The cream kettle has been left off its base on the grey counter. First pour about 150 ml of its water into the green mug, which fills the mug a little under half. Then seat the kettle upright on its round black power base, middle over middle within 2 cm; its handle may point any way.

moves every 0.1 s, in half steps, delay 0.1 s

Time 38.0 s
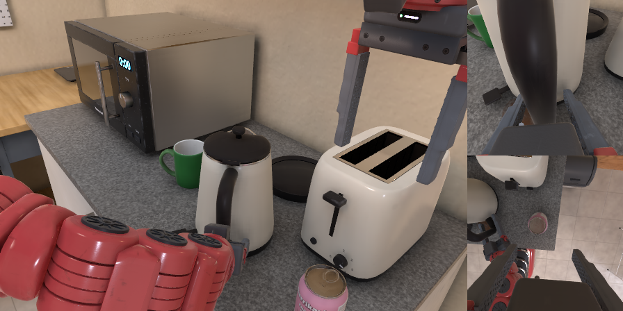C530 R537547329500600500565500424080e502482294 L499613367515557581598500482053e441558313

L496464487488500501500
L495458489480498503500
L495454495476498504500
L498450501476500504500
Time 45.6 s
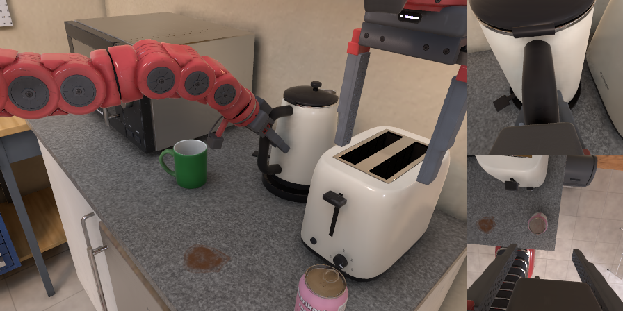C530 R538547329500600500565500424080e502482294 L528596423558571540558499418023e442544373

L496504499
L496504499
L496502499
L495504497
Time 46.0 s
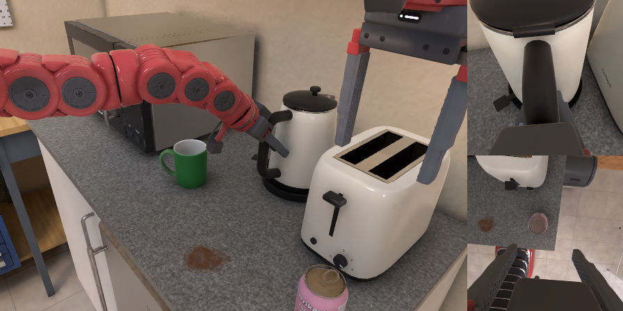C530 R538547329500600500565500424080e502482294 L528598423558571540557500418023e443544373

L496492499503500495500
L496492499501500498500
hold
hold
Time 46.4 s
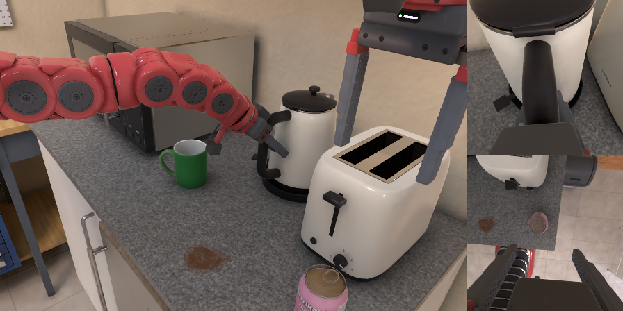C530 R537547329500600500565500424080e502482294 L528598422558570541557500418023e442545372

hold
hold
L493490498
hold
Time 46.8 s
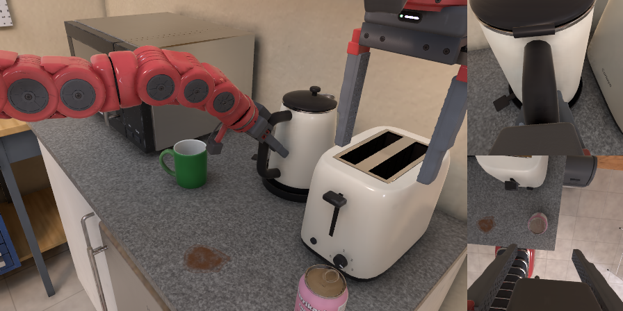C530 R537547329500600500565500424080e502482294 L528598422558571540557500418023e442545372

L496490499
hold
hold
L498496501501500498530
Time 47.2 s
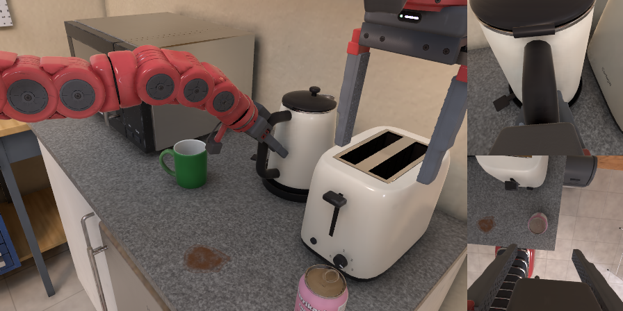C530 R537547329500600500565500424080e502482294 L527598422557571540558500418023e442545372

hold
hold
hold
L496502499500500500500
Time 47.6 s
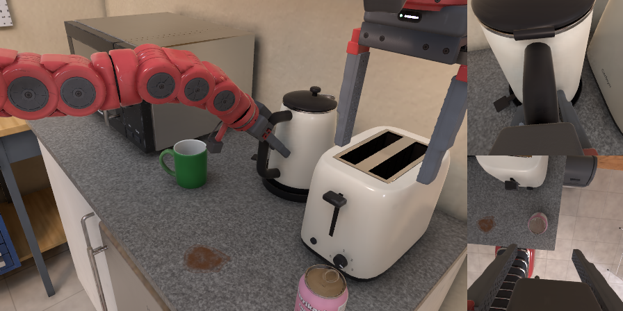C530 R537547329500600500565500424080e502482294 L528597422558571541557500418038e443544372

hold
L496494499
L488486495498500501500
L478470487
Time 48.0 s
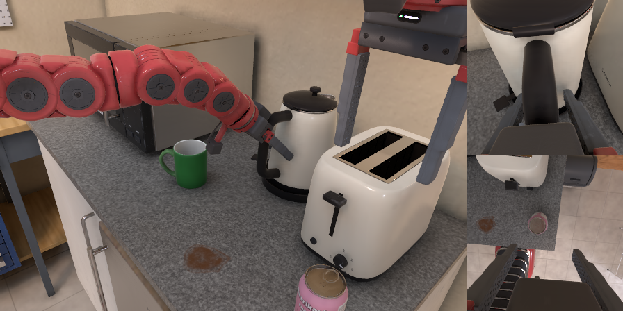C530 R537547329500600500565500424080e502482294 L528598422558571541557500418053e442544372

L464452477
L454432469
L446426463
L444420462500500500506
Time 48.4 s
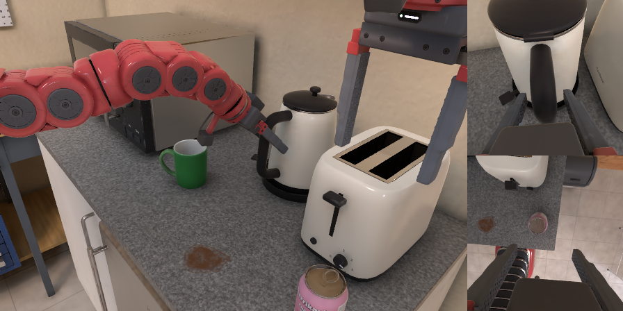C530 R537547329500600500565500424080e502482294 L522591419558571540557499418053e438548369

L443424460
L444422462500500500524
L446426461
L454436467498500501508
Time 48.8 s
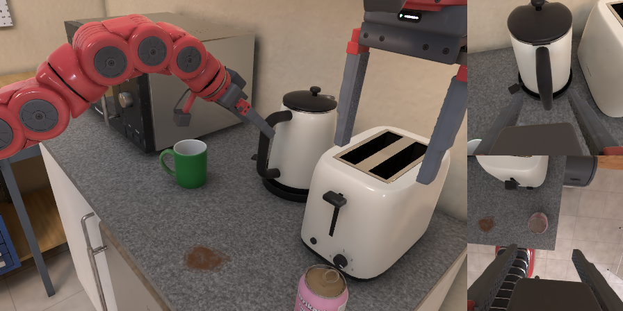C530 R537547329500600500565500424080e502482294 L513578412558571540557499418072e433549363

L464448477
L477466486
L487484491501500502500
hold
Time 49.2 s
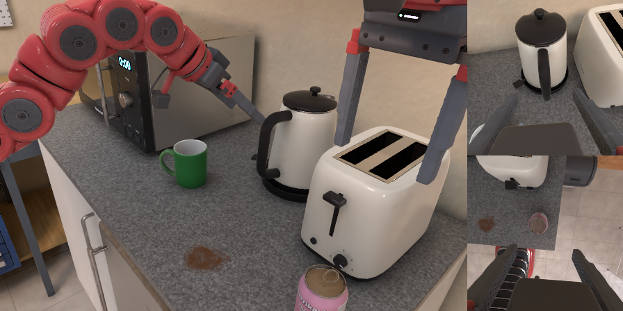C530 R537547329500600500565500424080e502482294 L507569408558571540557498418080e431548360

hold
hold
hold
hold
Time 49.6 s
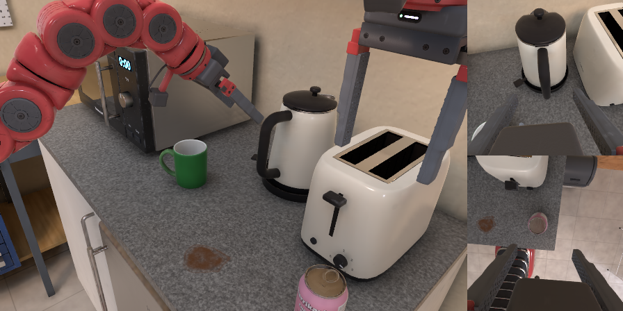C530 R537547329500600500565500424080e502482294 L506568407558571540557499418080e431547360

hold
hold
hold
hold
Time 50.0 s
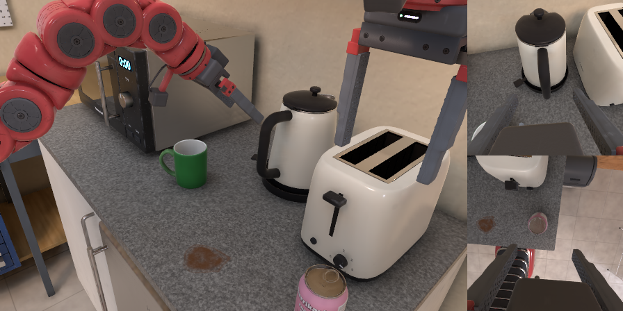C530 R537547329500600500565500424080e502482294 L506568407558571540557499418080e431547360

hold
hold
hold
hold
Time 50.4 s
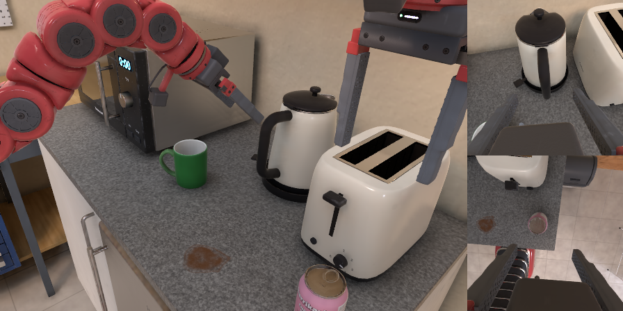C530 R537547329500600500565500424080e502482294 L506568407558571540557499418080e431547360

hold
hold
hold
hold
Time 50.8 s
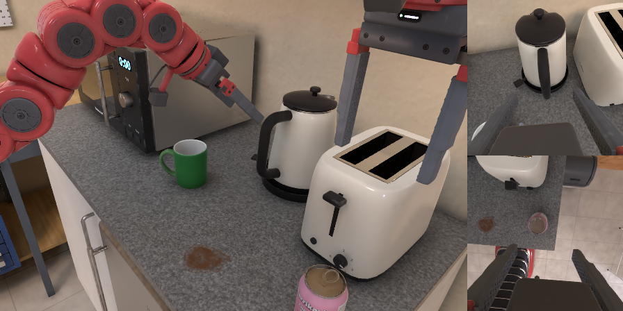C530 R537547329500600500565500424080e502482294 L506568407558571540557499418080e431547360

done
